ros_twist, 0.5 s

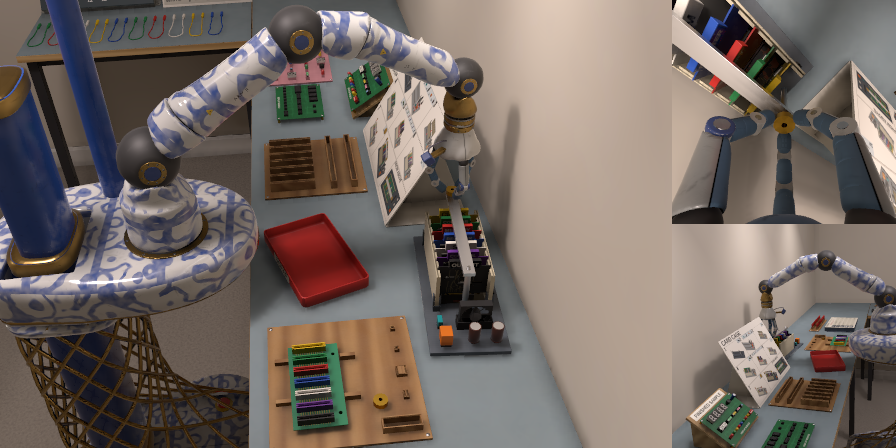R 639 91 144, 0 0 -100, -15 99 0, 24, tips 0 -20 145, 18 10 146, -16 10 145. Base. Camera 320 -1063 1003, 5 78 -63, 100 -9 -3

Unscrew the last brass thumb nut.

twist: {linear: {x: 0.000, y: -0.002, z: -0.001}, angular: {x: -0.01, y: 0.00, z: -1.98}}
gripper: {position: 0.022}
thumb: {thumb_x: 0.000, thumb_y: 0.000, thumb_z: 0.000}
index: {index_x: -0.001, index_y: 0.000, index_z: -0.002}
middle: {middle_x: 0.000, middle_y: 0.000, middle_z: 0.000}
cmd_vel: {linear: {x: 0.000, y: 0.000}, angular: {z: 0.000}}
